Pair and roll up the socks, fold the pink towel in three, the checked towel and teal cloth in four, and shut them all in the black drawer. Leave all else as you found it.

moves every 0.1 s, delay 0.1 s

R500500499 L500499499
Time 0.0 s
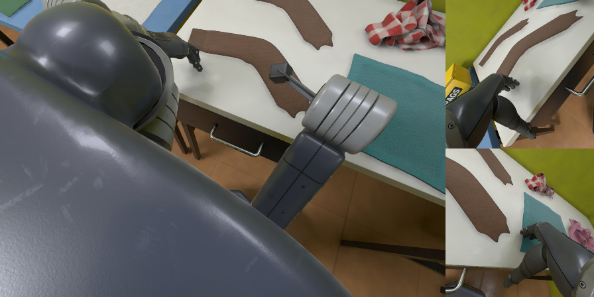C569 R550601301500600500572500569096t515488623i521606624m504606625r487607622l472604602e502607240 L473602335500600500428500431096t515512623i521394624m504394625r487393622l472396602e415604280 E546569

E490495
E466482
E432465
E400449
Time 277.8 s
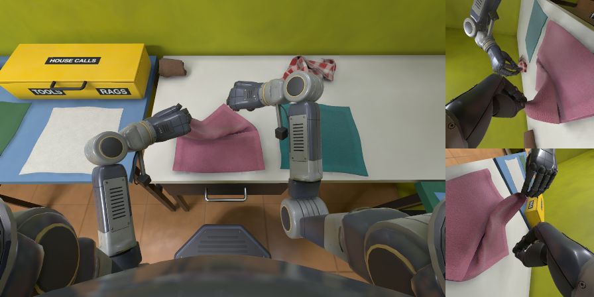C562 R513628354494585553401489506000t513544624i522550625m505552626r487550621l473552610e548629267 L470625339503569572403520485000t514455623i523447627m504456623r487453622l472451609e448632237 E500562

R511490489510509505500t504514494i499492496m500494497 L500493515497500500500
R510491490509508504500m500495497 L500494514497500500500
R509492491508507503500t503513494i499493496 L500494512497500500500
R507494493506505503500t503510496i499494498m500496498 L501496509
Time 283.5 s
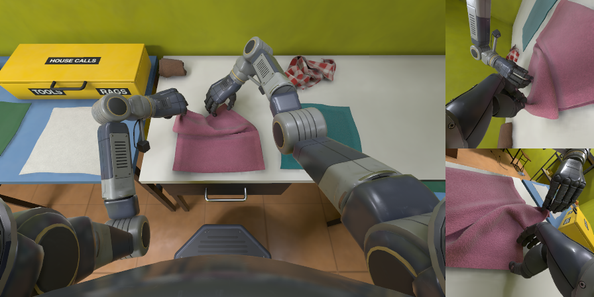C562 R499652370493600506411497455044t516517624i521576625m504577625r488577622l473579609e540595310 L464637356504586551405519475000t514455623i523447627m504456623r487453622l472451609e443631259 E500562

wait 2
Rt499504500i500496500m500496500r500496500l500496500
Ri500495500m500495500r500495500l500495500
Rt499504500r500495500l500495500
Rt500504500i500495500m500495500r500495500l500495500
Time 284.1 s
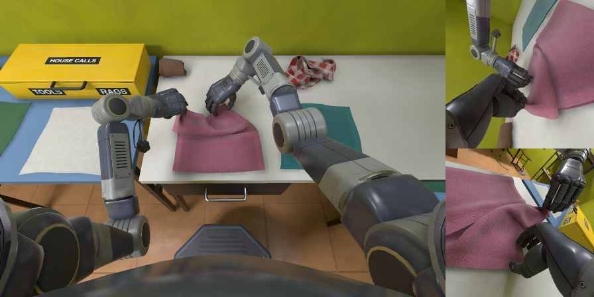C562 R499652370493600506411497455038t515519624i521573625m504572625r488572622l473574609e540595310 L464637356504586551405519475000t514455623i523447627m504456623r487453622l472451609e443631259 E500562

Ri500495500m500495500r500495500l500495500
Rt500504500i500495500m500495500r500495500l500495500
Rt500504500i500495500m500495500r500495500l500495500
Rt500505500i500495500m500495500r500495500l500495500
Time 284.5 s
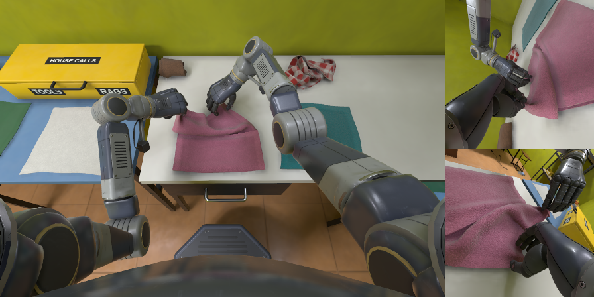C562 R499652370493600506411497455031t515521624i521568625m504567625r488567622l472569609e541595310 L464637356504586551405519475000t514455623i523447627m504456623r487453622l472451609e443631259 E500562

Rt500505500i500495500m500495500r500495500l500495500
Rt500505500i500495500m500495500r500495500l500495500
Rt501505500i500495500m500495500r500495500l500495500
Rt501506500i500494500m500495500r500495500l500495500
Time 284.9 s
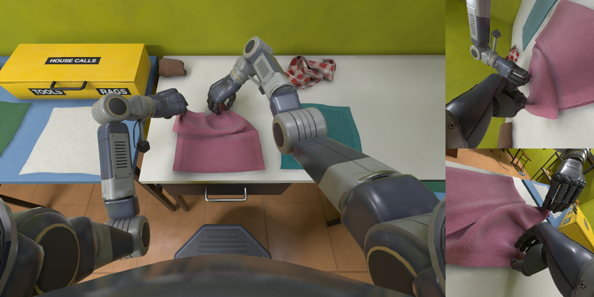C562 R499652370493600506411496455021t514525624i521562626m504560625r488560622l472562609e541595310 L464637356504586551405519475000t514455623i523447627m504456623r487453622l472451609e443631259 E500562

Rt501506500i500494500m500495500r500495500l500495500
R500504497499500500500t501506500i500494500m500495500r500495500l500495500
Rt501506500i500493500m500495500r500495500l500495500
R501504497t501507500i500493499m500494500r500495500l500495500
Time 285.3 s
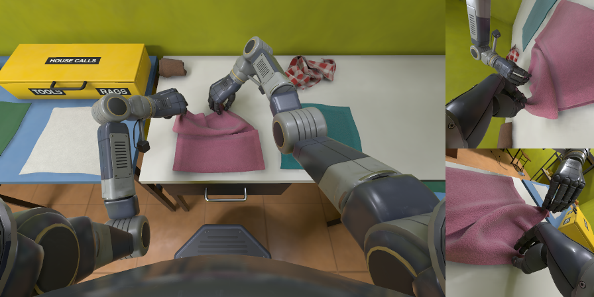C562 R499652370493600506411496455010t514530625i521556626m504554626r488553622l472555609e540595310 L464637356504586551405519475000t514455623i523447627m504456623r487453622l472451609e443631259 E500562

Rt501507500i500492499m500494500r500495500l501495500
Ri500493498m501494499r500495500l501495500
Rt502519494i499489496m501495497
Rt505534485i498481492m501490494
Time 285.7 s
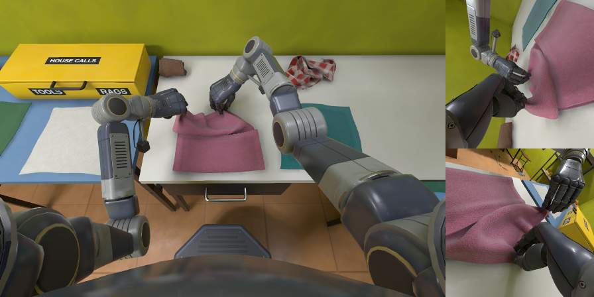C562 R499652370493600506411496455004t514532625i521551626m504551627r487548622l472550609e540595310 L464637356504586551405519475000t514455623i523447627m504456623r487453622l472451609e443631259 E500562

Rt507545476i497476488m501486492
Rt507543477
hold
Ri497476488
